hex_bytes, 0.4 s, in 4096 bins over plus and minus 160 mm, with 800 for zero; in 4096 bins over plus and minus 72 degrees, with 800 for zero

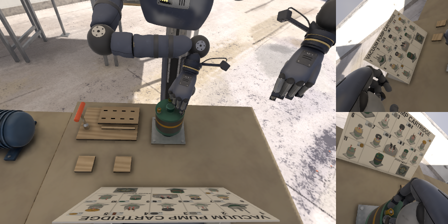R 86 494 450, -1 100 -3, -43 -3 -90, 6, tips 15 32 124, 16 61 126, 7 45 63, -10 43 56, -22 42 50. L 326 340 381, -1 100 -1, 62 1 78, 15, tips 17 -26 106, 17 -68 108, 7 -44 74, -10 -40 66, -21 -39 59. Base. Camera 1490, 5 75 66, 100 -6 0

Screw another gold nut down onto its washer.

8078087FF80681E30CEAB80080080080080F8018017F98418027EA8348007F2823800800800800800800D78800800800800800800800800800800800800800800800800800800
